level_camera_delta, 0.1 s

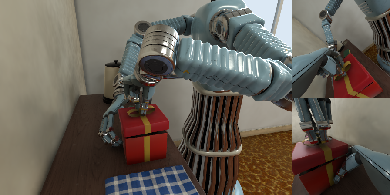R -68 328 497, 57 74 -35, -52 0 -85, 73, tips 16 44 128, 25 133 128, 6 133 127, -11 134 122, -27 137 106. L -13 217 471, -7 100 -2, 25 0 -97, 10, tips 16 -73 126, 26 -99 127, 7 -99 127, -10 -65 57, -22 -63 51. Camera 1112, 0 36 93, 100 0 0

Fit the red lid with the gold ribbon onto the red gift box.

R500500500500500500501t500499500i500500500m500500500r500500500l500500500 L501505500499502504490t501492497i499504499m499505499r500500500l501501500
